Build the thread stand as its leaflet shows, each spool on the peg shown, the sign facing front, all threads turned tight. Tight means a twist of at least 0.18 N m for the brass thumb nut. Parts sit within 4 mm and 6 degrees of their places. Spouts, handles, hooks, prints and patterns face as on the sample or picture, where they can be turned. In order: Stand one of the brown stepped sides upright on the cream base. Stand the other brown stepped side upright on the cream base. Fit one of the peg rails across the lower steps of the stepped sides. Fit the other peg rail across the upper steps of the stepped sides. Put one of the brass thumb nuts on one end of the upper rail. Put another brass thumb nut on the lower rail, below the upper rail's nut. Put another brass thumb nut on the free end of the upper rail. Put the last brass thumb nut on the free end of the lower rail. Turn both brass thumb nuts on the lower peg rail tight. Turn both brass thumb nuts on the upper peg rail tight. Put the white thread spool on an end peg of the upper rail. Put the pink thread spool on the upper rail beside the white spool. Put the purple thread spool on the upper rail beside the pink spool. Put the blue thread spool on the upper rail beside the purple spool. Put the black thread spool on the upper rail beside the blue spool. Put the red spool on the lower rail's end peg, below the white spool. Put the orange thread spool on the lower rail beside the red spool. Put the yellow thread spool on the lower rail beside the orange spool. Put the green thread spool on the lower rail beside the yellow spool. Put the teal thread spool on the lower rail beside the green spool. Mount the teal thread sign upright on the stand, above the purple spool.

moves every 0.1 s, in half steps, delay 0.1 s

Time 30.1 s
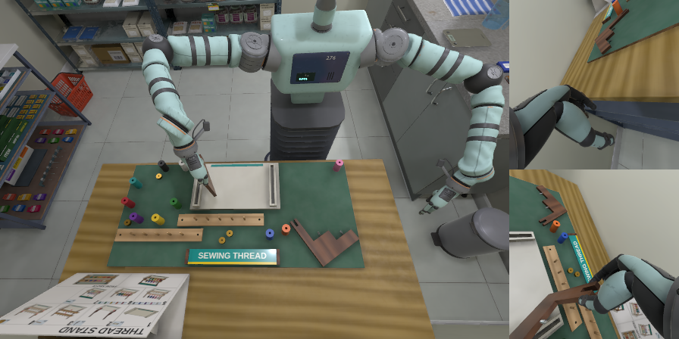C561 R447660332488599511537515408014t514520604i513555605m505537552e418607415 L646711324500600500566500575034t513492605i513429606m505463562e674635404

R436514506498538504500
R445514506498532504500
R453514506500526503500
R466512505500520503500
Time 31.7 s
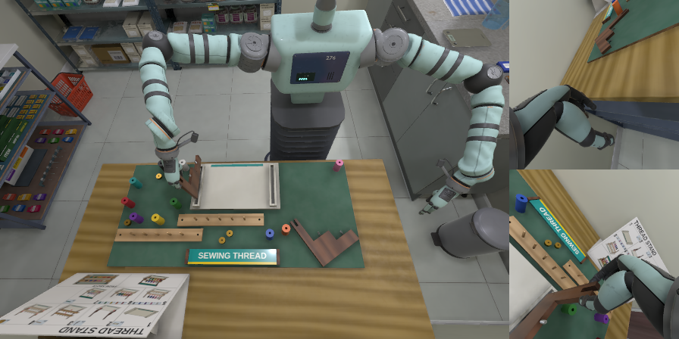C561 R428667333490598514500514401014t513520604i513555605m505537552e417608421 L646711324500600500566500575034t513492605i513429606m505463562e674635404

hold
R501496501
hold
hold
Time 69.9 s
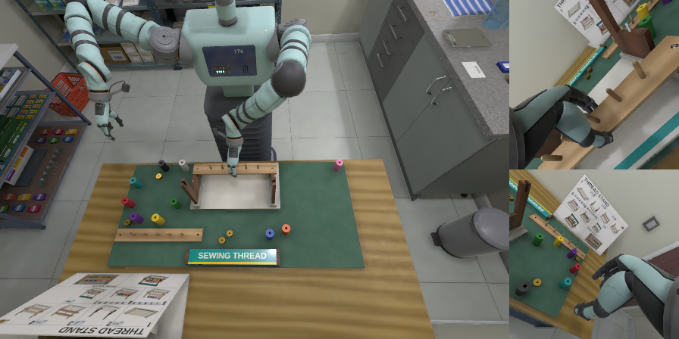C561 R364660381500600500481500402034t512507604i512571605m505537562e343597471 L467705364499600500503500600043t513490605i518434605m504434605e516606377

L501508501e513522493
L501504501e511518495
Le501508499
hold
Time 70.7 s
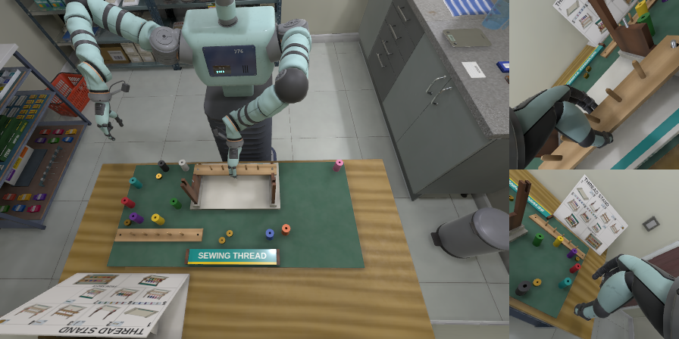C561 R364660381500600500481500402034t512507604i512571605m505537562e343598471 L467707365499600500503500600043t513490605i518434605m504434605e518610376

Lt500501500i500498500m500498500
L503496503500498500500t500501500i500498500m500497500
Lt500502500i500497500m500497500
Lt500507500i500492500m500492500
Lt500505500i500493500
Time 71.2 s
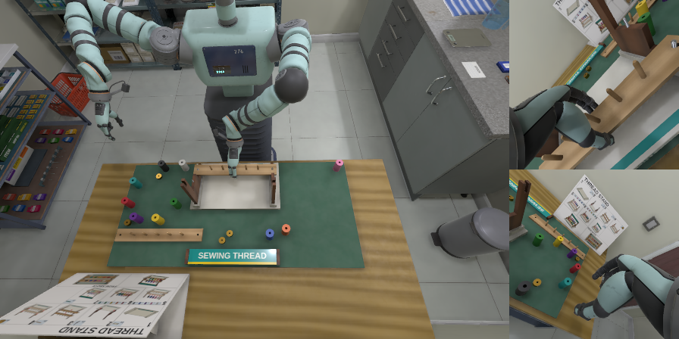C561 R364660381500600500481500402034t512507604i512571605m505537562e343598471 L467707365499600500503500600049t513493605i518431605m504431605e518610376

hold
hold
Rt500498501i501504501m500500505
Rt500492501i502510501m499503519
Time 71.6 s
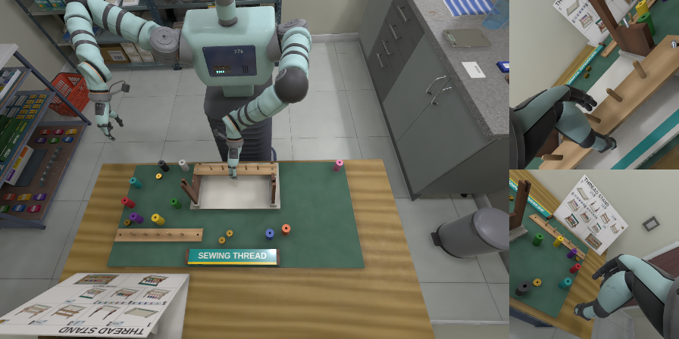C561 R364660381500600500481500402034t512507604i512571605m505536562e343598471 L467707365499600500503500600061t513497605i518424605m504424605e518610376

Rt500486500i504512500m498522537
Rt501485499i505512499m498543538
Ri503509498m499550524
Rm500531507
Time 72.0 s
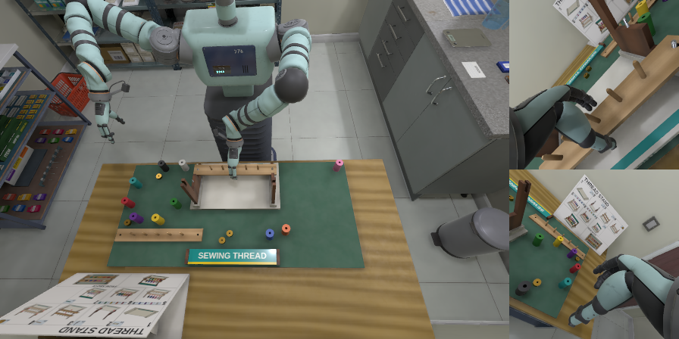C561 R364660381500600500481500402069t513493604i517585605m503563603e343598471 L467707365499600500503500600061t513497605i518424605m504424605e518610376

Rm500517499
hold
hold
R509496486t499507501i500494501m500496500 L508480500
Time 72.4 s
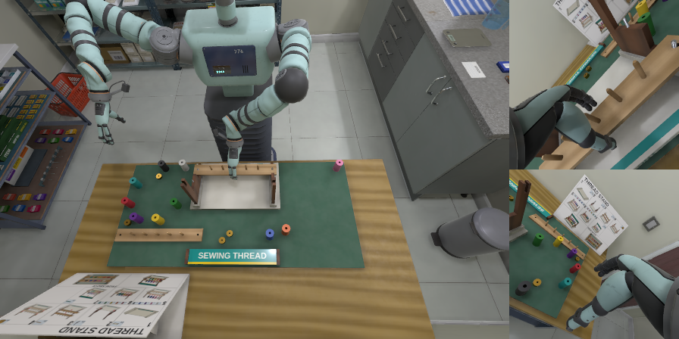C561 R364660381500600500481500402081t513490603i517589604m503588605e343598471 L467707365499600500503500600061t513497605i518424605m504424605e518610376

R518500466500498500500t499513501i500488501m500489500 L517462498
R525514445500496500500t500515501i500486501m500487501 L538450491
R531530429500494500500t500510500i500490500m500488500 L560444487
R536540419499494501500t500508500m500497500 L575442483
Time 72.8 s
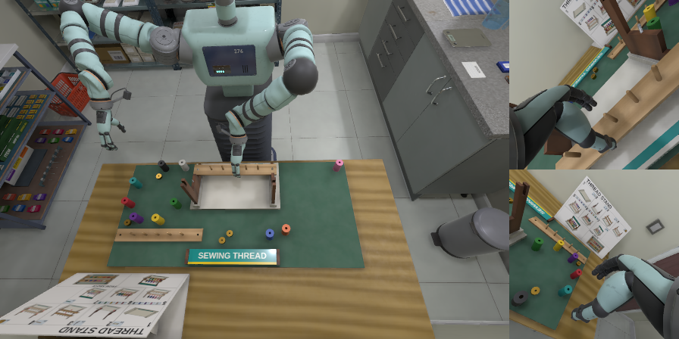C561 R368663371500600501483501401061t513503605i517576606m503578605e340600462 L473699363499600500503500600061t513497605i518424605m504424605e524604377

R539546416499494501500t500502500i501500500m500499500 L584444481
R539548416499494501500i500499500m500498500 L587446481e591452535
R539550416497494500500i500499500 L588444482e590454544
R537550417497494500500 L588444482e591460552
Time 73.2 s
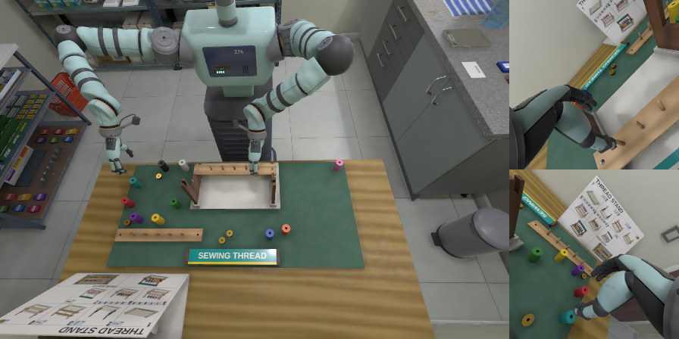C561 R376674352500600501488501401054t513507605i518573605m503574605e338609438 L491687358499600500503500600061t513497605i518424605m504424605e544593383

R534550417 L588444479
R536552416499496501500 L588446479
R537552415499494501500e540546415 L588448482e589496567
R537550415497494500500 L590446481500498497500e586506570
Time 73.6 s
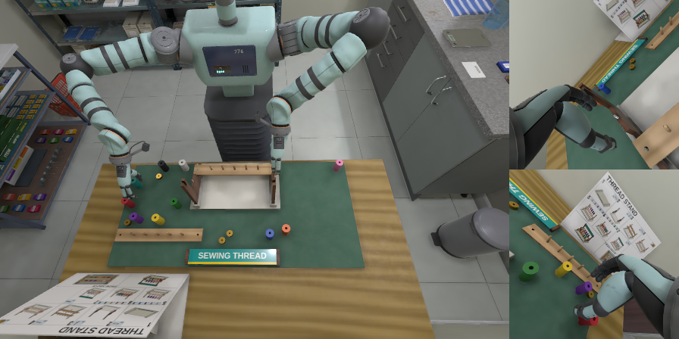C561 R383686333500600502492502400053t513506605i517572605m503573605e343620417 L510675354499600500503500600061t513497605i518424605m504424605e564586396

R537550415497494500500 L588446479e579514571
R536552416497494500500 L578450483e561514564
R534550417497494500500 L568458487
R530546427497494500500 L553466488
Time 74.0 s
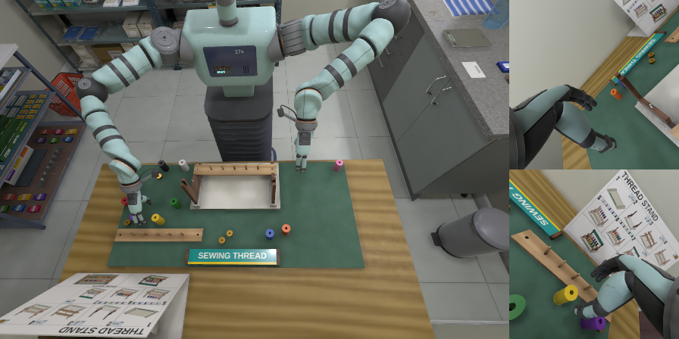C561 R391698314501600501497501400053t513506605i517572605m503573605e355630401 L528664349499600500502500600061t513497605i518424605m504424605e582588412

R523544440 L537474492
R514538459497498503500 L518486496
R508528479497498503500 L504494502
R503514492
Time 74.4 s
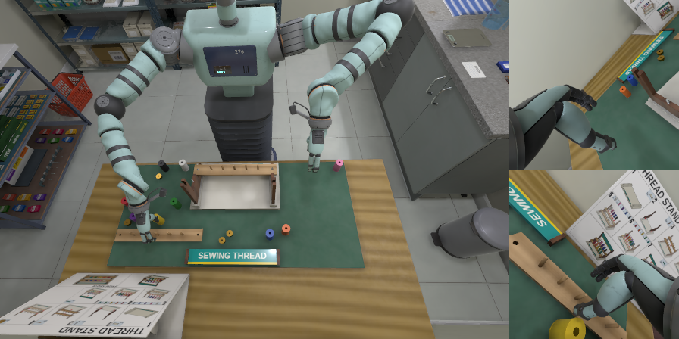C561 R396708302500600501499501400053t513506605i517572605m503573605e367639391 L535660347500600500502500600061t513497605i518424605m504424605e587589419

hold
hold
hold
hold
hold
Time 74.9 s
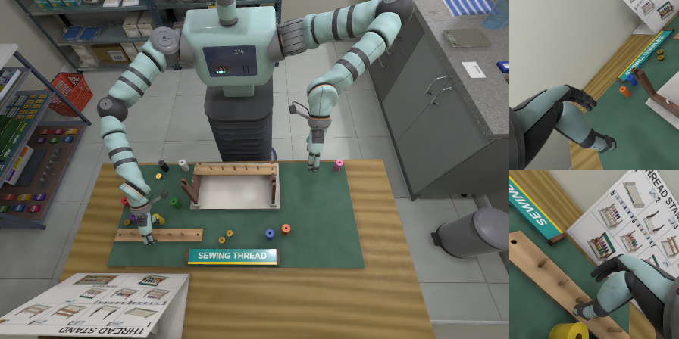C561 R396709301500600500499500400053t513506605i517572605m503573605e369641390 L535660348500600500502500600061t513497605i518424605m504424605e587589419

L499498501
R499496501 L497498500
hold
hold
hold
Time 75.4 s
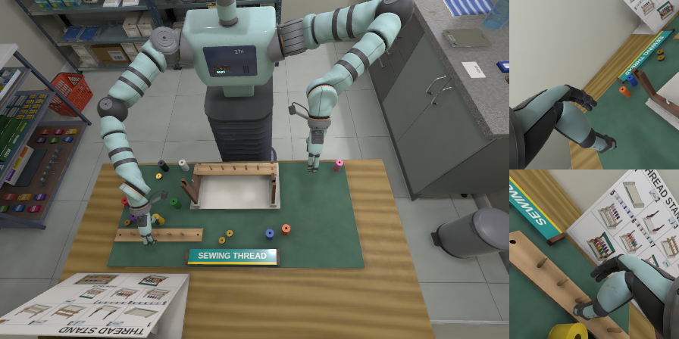C561 R396709301500600500499500400053t513506605i517572605m503573605e369641390 L535660347500600500502500600061t513497605i518424605m504424605e587589418

R498514504
R498532504
R498542504499500499500
R498544504
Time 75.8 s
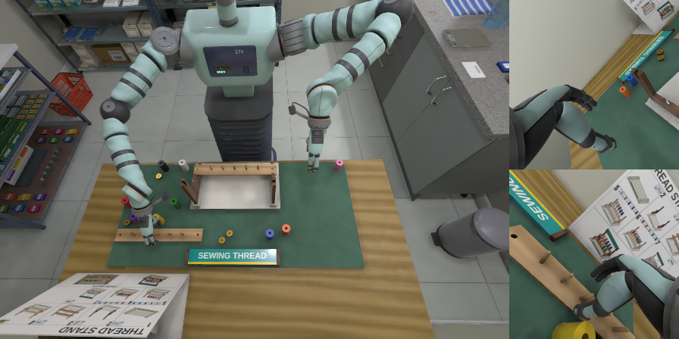C561 R396714301500600500499500400053t513506605i517572605m503573605e370643390 L535660347500600500502500600061t513497605i518424605m504424605e587589418

R500536503
R500526503
R500512503
hold
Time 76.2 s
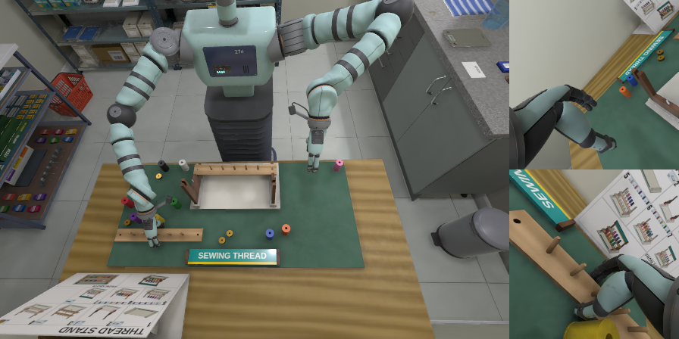C561 R396722301500600500499500400053t513506605i517572605m503573605e373649389 L535660347500600500502500600061t513497605i518424605m504424605e587589418

hold
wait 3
R501498504
Rm501500500
hold
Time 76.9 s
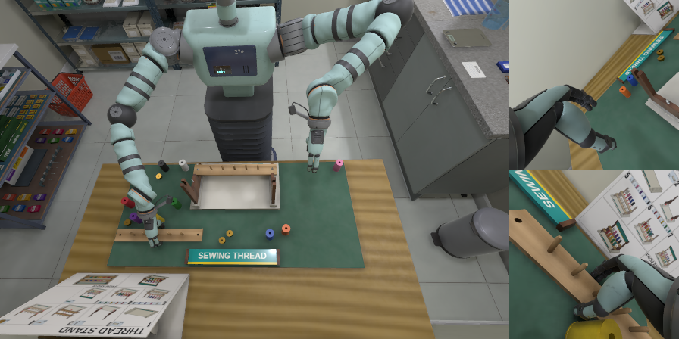C561 R396722301500600500500500400053t513507605i517572605m503573605e373649389 L535660347500600500502500600061t513497605i518424605m504424605e587589418

hold
Rt500504500i500496500m500495500
hold
Ri500496500
Rt500504500i500495500m500495500
Rt500504500m500495500
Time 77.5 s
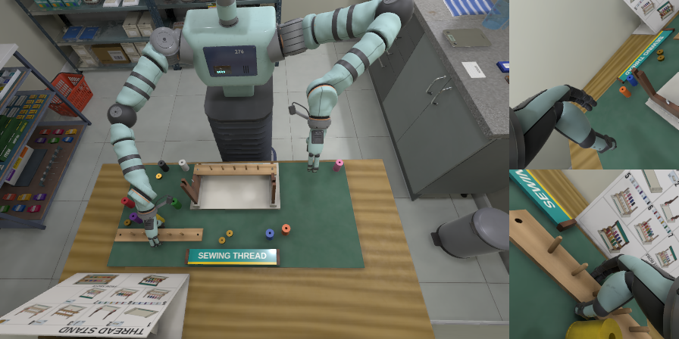C561 R396722301500600500500500400048t513509605i517569605m504569605e373649389 L535660347500600500502500600061t513497605i518424605m504424605e587589418

Rt500499500i501500500m500495500
Rt500505500i500498500m500499500
Rt501513499i500493499m500497499
Rt501521497i499487498m500495499
Rt501521497m500493499
Rt501522496i500486498m500492499
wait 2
Rm500492498
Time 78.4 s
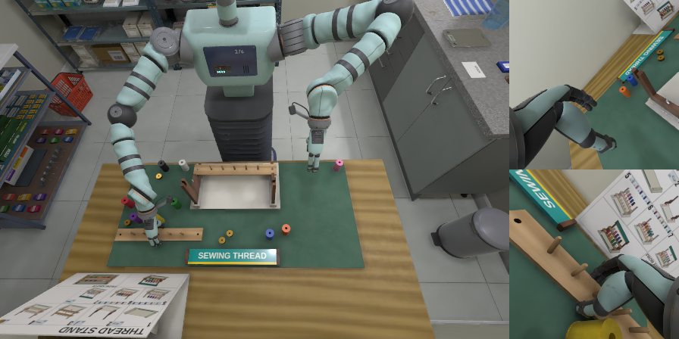C561 R396722301500600500500500400043t513510605i518566605m504567605e373649389 L535660347500600500502500600061t513497605i518424605m504424605e587589418

hold
R500492503
R500478503
R499460501
R500448503e487468498
